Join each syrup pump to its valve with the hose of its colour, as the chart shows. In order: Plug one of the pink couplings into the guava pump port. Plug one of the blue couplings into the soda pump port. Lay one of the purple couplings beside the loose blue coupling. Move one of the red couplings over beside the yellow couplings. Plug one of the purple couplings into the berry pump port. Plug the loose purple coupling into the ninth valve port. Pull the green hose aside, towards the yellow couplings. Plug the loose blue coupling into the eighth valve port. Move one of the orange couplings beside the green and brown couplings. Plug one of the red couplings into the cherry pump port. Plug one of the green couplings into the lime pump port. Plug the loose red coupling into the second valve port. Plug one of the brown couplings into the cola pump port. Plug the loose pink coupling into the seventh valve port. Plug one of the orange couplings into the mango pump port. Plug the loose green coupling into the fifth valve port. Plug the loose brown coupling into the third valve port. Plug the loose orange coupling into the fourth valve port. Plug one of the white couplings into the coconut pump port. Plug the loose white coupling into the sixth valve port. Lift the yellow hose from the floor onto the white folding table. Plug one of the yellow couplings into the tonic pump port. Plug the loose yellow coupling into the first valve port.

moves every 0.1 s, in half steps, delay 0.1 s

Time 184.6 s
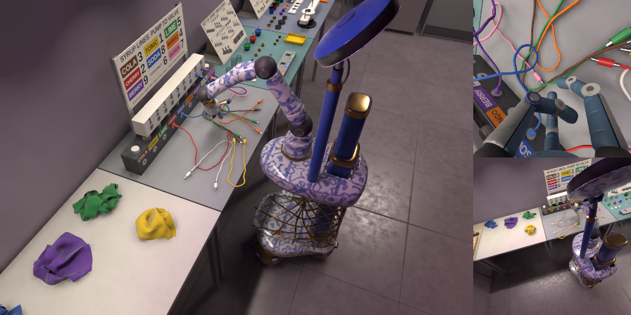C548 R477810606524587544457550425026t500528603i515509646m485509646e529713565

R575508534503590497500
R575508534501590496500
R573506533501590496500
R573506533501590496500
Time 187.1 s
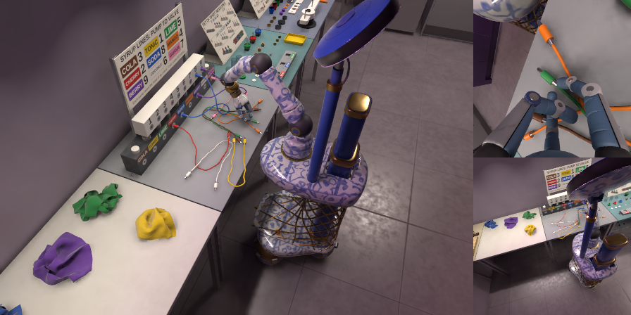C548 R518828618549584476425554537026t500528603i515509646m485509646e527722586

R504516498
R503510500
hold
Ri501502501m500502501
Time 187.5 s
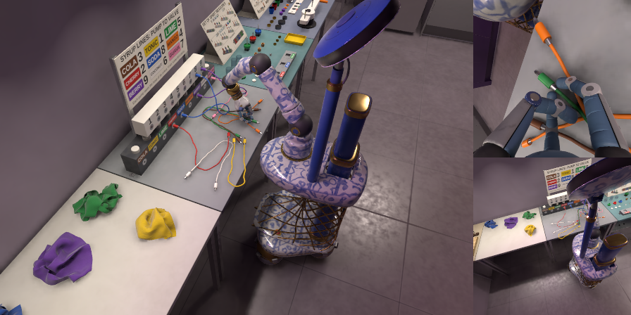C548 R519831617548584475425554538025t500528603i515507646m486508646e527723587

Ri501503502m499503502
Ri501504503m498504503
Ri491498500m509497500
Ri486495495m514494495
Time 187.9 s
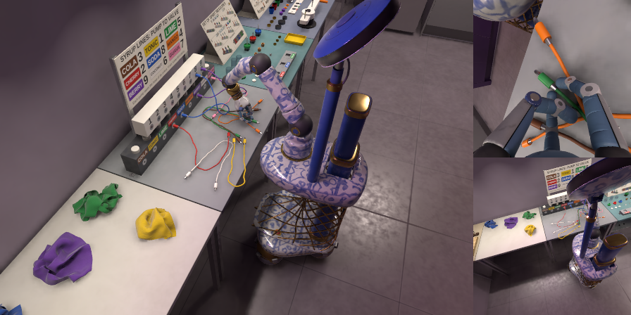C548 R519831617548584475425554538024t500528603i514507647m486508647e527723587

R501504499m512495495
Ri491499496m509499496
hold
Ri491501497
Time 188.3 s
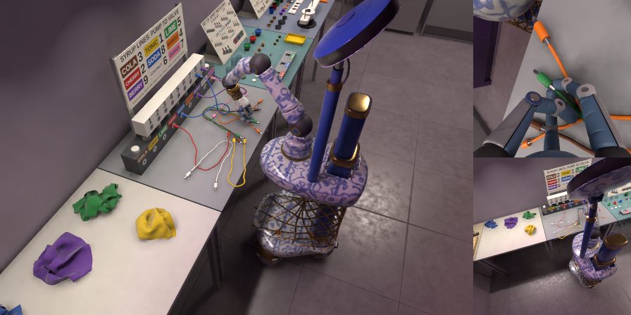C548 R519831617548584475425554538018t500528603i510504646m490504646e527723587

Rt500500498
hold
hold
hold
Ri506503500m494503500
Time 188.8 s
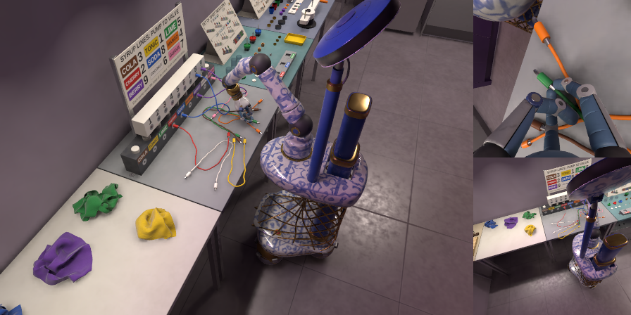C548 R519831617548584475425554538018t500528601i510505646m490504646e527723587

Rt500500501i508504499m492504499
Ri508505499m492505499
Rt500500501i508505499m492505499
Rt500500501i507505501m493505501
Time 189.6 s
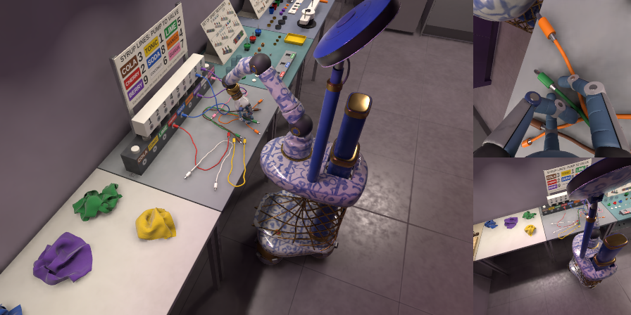C548 R519831617548584475425554538029t500528602i518508646m483508646e527723587

Ri490498500m509498500
hold
Ri505502500m495502500
Ri508504499m492504499
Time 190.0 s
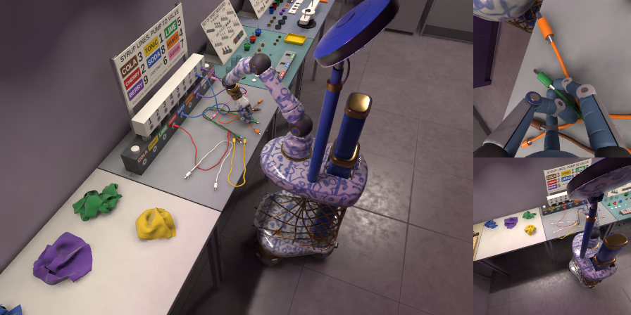C548 R519831617548584475425554538019t500528602i510505647m489505647e527723587

Ri508504499m492504499
R499498501t500500498i508505499m491504499
R499496501i507505501m493504501
R499496501i503503502m497502502
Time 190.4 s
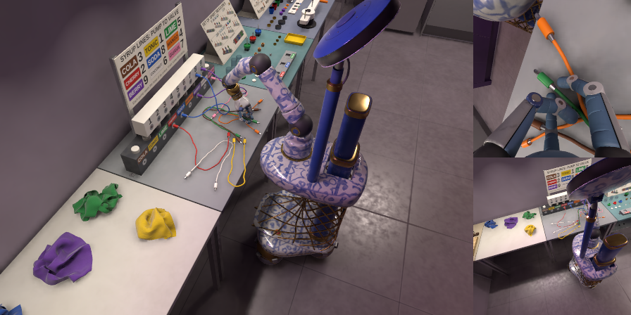C548 R519831617548584475425554538030t500528601i518509645m481509645e527723587

R499496501i497499502m503499502
Ri492497501m508497501
Rt500500501i492497501m510496500
Ri496498500m505499500
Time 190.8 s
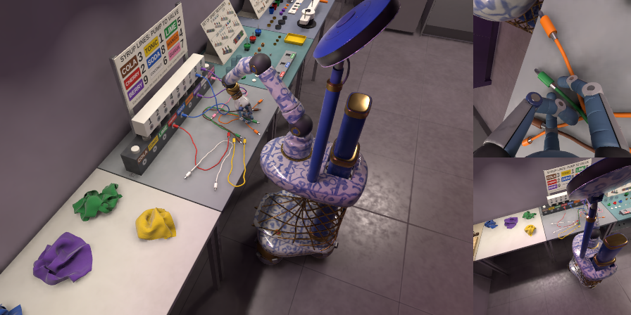C548 R519830617548584475425554538027t500528600i516508647m484508647e527723587

Rt500500502i500500499m500501500
Ri489494495m512494494
Ri486493493m514492493
Rm512493494
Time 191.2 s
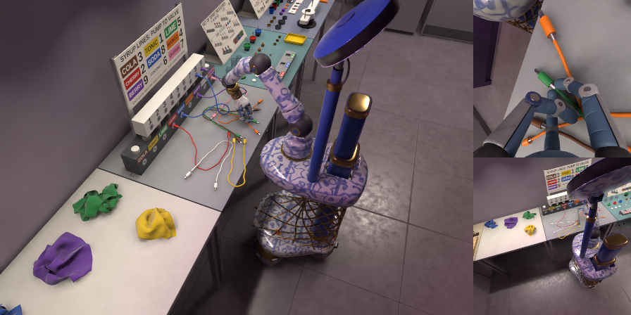C548 R519830617548584475425554538017t500528603i510504645m491504645e527723587

Ri484494491m516493491
Ri484496491
Rt500500499m516496491
Rt500500498m515498492
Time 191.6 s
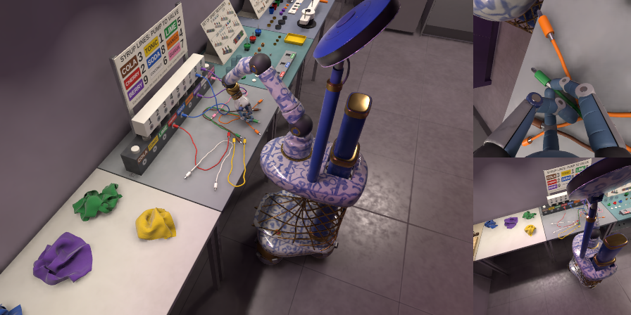C548 R519830617548584475425554538015t500528602i509500644m491500644e527723587

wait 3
R501490499
R500480497500498500500
R497468489500492500500
R495462479500482500500
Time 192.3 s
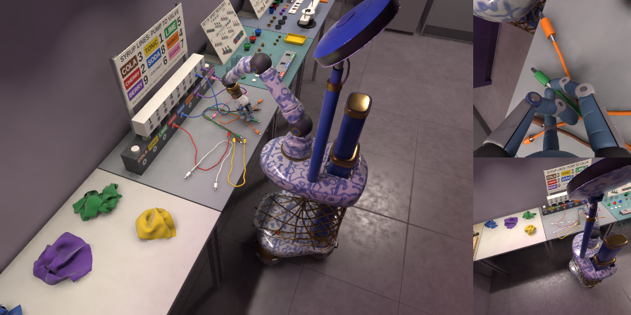C548 R519828617548584476425554538015t500528601i509500644m491500644e528722586

R491456459500468500500
R489456441499454499500
R484460423500440497500
R480468410501428499500
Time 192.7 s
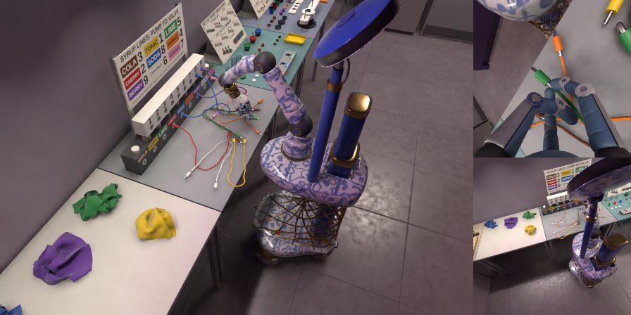C548 R517820610552584487418554520015t500528601i509500644m491500644e532715577

R474474405500420500500
R467480406499416499500
R456484415499414499500
R446488426499416499500
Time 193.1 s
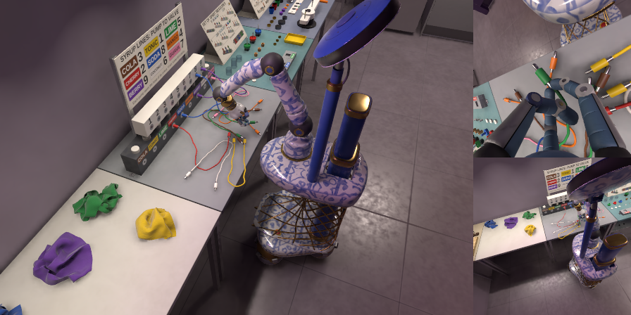C548 R512814591551584518420554473015t500528601i509500644m491500644e538708562

R431492439499416499500
R420496451499416499500
R408500461497414500500t500500502
R403504467499414501500t500500499
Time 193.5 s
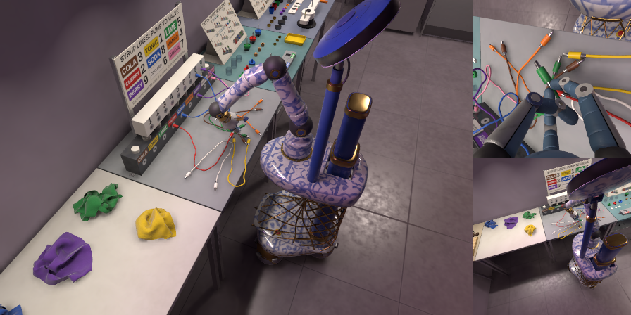C548 R497812578532584544451555432015t500528601i509500644m491500644e539707555

R397506473499414501500
R394506475499414501500
R393506477499414501500
R393508477499412501500t500500501i486499493m517499491
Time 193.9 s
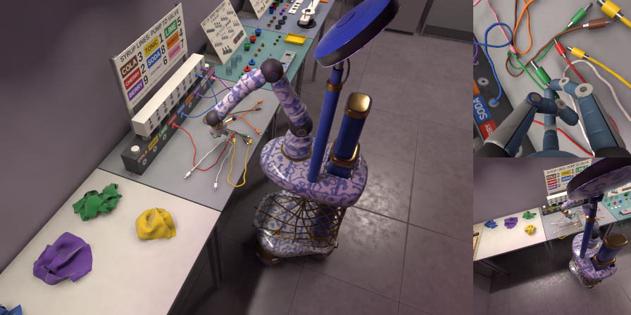C548 R475813573502584554500554416015t500528600i508500643m490500645e535709552

R393508477497412503500
R395508478497414503500
R396508483497418503500
R399512485497424503500
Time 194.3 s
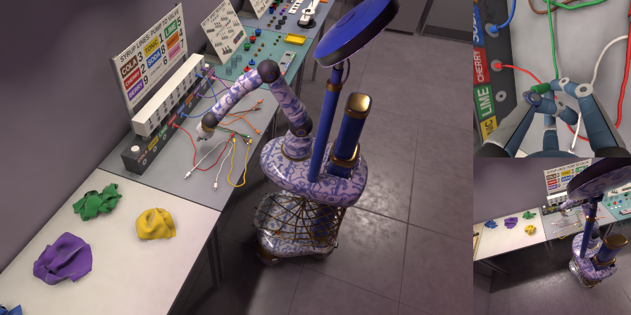C548 R452815567470585544550553432015t500528601i508500643m490500645e532710554

R409514492497438503500
R418514500499450501500
R432514508499466501500
R447514513497480503500
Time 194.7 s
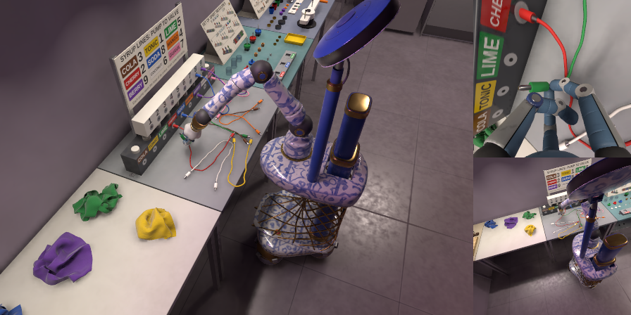C548 R430818564453585524577553464014t500528601i507501643m490500645e523717563

R462510514
R475506512
R485504510
R490500507t500500501i487497492
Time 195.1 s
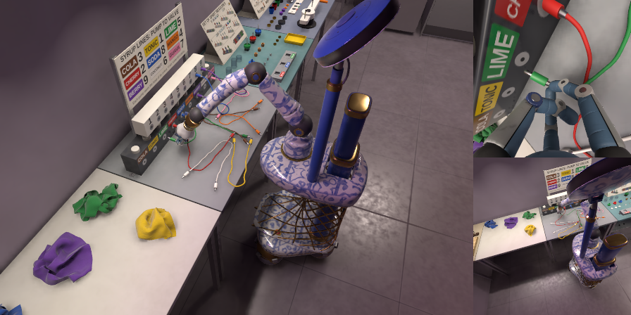C548 R423820566451585520579553468011t500528601i506500643m494500644e520721566

hold
Rt500500501i486496491
R500500500501500501500
Rt500500499i486495491
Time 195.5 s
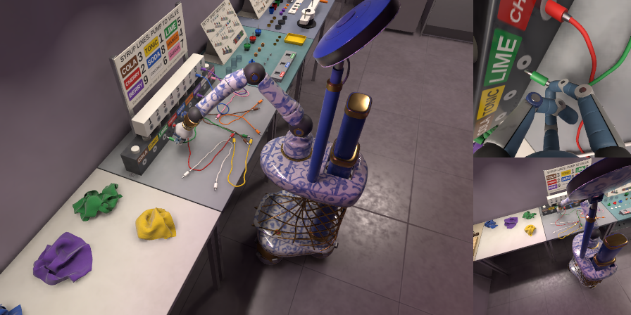C548 R422820566451585520578553468011t500528602i505500643m494500644e519721566

Rt500499498
hold
hold
R503502500500494500500
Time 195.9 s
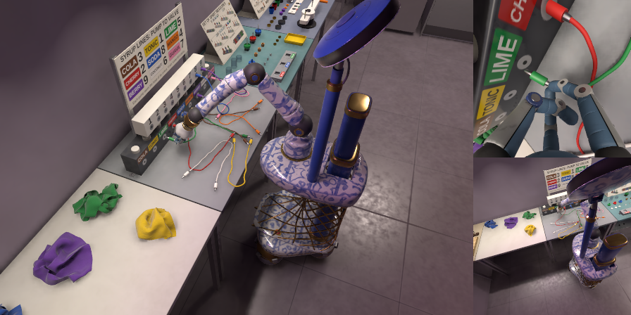C548 R422820566450584521578554468010t500528600i505499642m494500644e519721566

R506506500500486500500
R508512500499474501500
R513520498499464501500
R514524499499462501500
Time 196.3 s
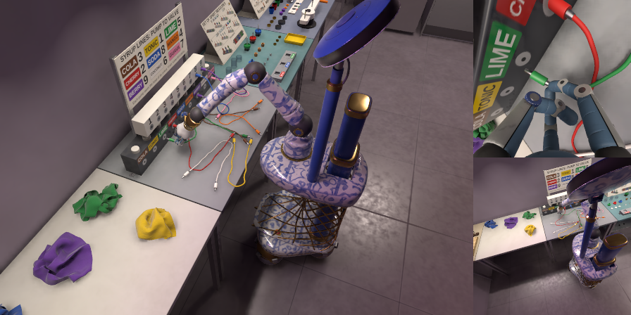C548 R423821566448584516581554476010t500527600i505499642m494499643e520721568

R511524500499468501500
R508522500499478501500
R504520501500490500500t500500499m514499492
R501514501
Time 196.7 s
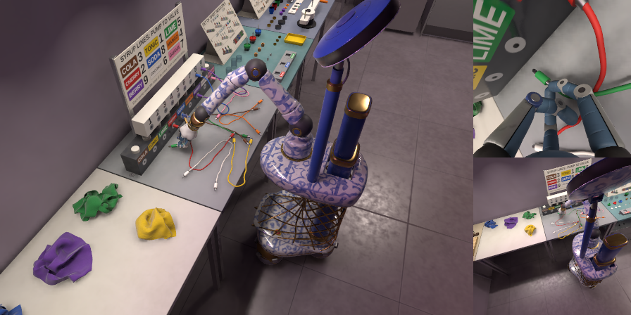C548 R425826566445584503584555495010t500527600i505499642m494499643e521722575

R500510500t500501500
R501506499
Rt500500501
Rt500500502
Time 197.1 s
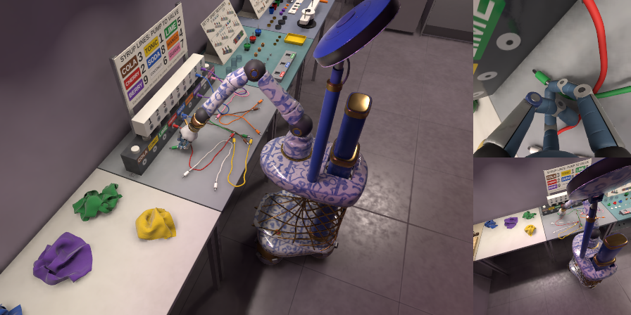C548 R425829566446584503584555496010t500528600i505499642m494499643e520723574

hold
Rt500500502i491499496m509501496
Ri510510504m491509503
Rt500500498
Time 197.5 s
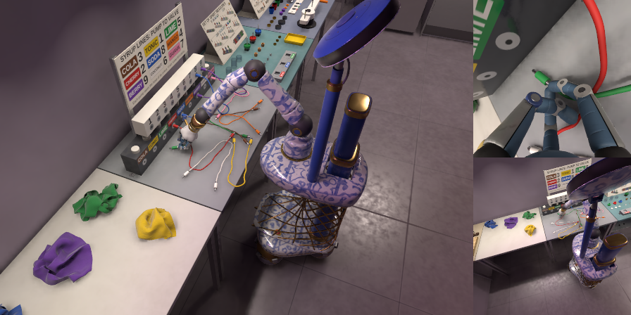C548 R425829566446584503584555495010t500528602i505499642m494499643e520723574

hold
hold
Ri502501501
Rt500500501
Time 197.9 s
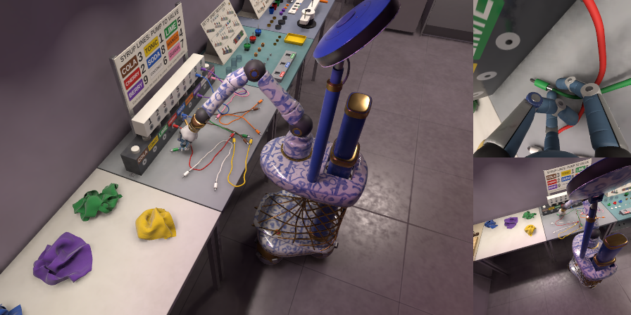C548 R425829566446584503584555495025t500528600i514508646m486507646e520723574

hold
Rt500500502
hold
hold
R499502499500496500500
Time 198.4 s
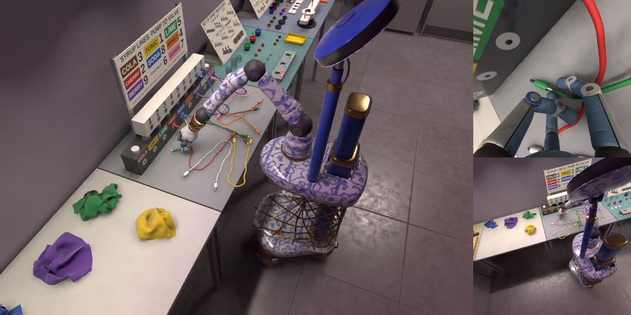C548 R425829566446584503584555495026t500528602i515509647m485508646e520723574

R496502499500492500500
R494504497499486499500
R494506495499480499500m499502501
R493508493499478501500
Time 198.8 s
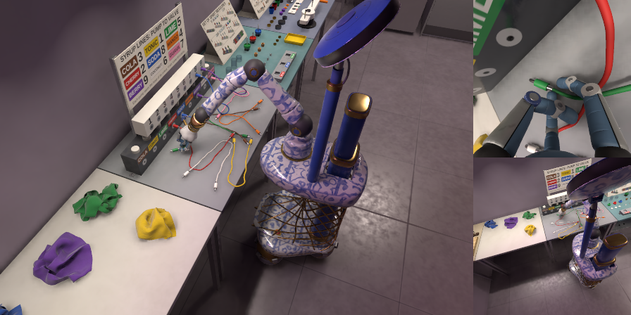C548 R424830565446584498584554504026t500528602i515509647m485508646e520726580

R493508493499478501500m500501501
R494504495499484501500
R496504499500490500500i500502500
R496504499500494500500m498502501
